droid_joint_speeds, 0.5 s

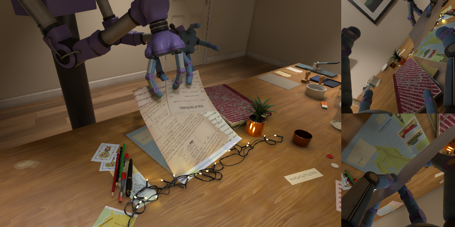R joints 27 -2 96 34 -129 70, 679 -290 192, 33 -17 -93, 82 -43 38, 0, tips 0 -15 179, 73 0 179, 0 3 173, -72 0 179. L joints 10 5 90 103 -70 32, 677 65 223, 53 -85 -7, -85 -53 -2, 195, tips 0 110 179, 110 0 179, 0 -110 179, -110 0 179. Camera 864 -955 505, -24 82 -52, 96 29 2

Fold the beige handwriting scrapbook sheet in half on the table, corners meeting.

[0.57, 0.22, -0.98, 0.16, 0.25, -0.14, 1.00, 0.000, 0.000, 0.000, 0.000, 0.000, 0.000, 0.000, 0.000, 0.000, 0.000, 0.000, 0.000, 0.00, 0.00, 0.00, 0.00, 0.00, 0.00, 0.00, 0.000, 0.000, 0.000, 0.000, 0.000, 0.000, 0.000, 0.000, 0.000, 0.000, 0.000, 0.000]
